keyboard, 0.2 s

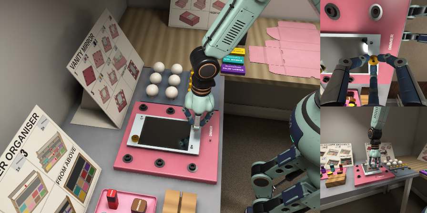R 126 757 719, 0 100 1, 78 1 -63, 20, tips 0 -19 146, 16 9 146, -15 8 147. Base. Camera 841, 0 68 73, 100 -1 0

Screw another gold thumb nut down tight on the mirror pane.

> a11 f2 s39 q19 x15
